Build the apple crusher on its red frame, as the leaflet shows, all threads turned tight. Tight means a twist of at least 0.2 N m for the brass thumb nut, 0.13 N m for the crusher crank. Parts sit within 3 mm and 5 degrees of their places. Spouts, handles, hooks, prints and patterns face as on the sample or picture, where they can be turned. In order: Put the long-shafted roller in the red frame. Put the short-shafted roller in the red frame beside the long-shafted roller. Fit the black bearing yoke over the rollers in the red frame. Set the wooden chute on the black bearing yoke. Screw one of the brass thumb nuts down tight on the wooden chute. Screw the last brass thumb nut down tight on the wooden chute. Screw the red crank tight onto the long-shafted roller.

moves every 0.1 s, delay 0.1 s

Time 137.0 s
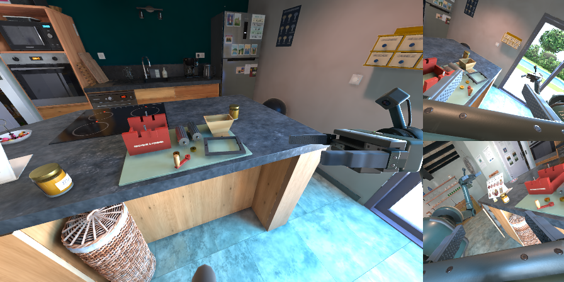C533 R544538306401507511513533594110e612595259 L402508304578507563562478425110e373574242 E498533

hold
R500498500 L500498500
R500491500e500492500 L500491500e500491500
R500483500e500483499 L500483500e500483500
R500477500e500477500 L500477500e500477500
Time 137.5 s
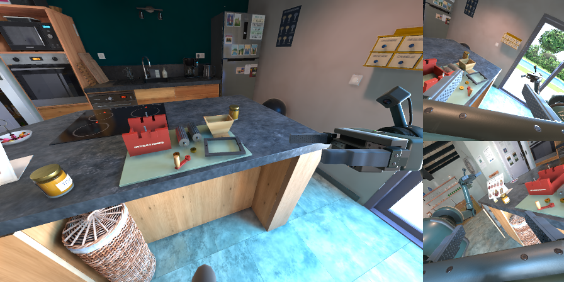C533 R544537306401507511513533594110e612595259 L402508304578507563562478425110e373573242 E498533

R500474500e502475503 L500474500e498474500
R500476500e501477502 L500476500e499476500
R500478500e501479501 L500478500e499478500
R500481500e500480500 L500481500e500481500
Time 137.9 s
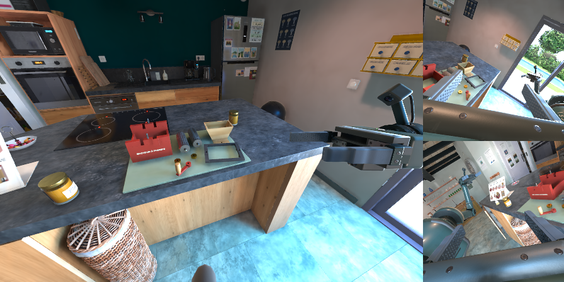C533 R544536306401507511513533594110e612594260 L402507304578507563562478425110e372572242 E498533

R500481500e500481499 L500481500e500481500
R500481500e499481499 L500482500e501482500
R500485500e497483497 L500485500e502485500
R500493500e497491496 L500492500e503492501
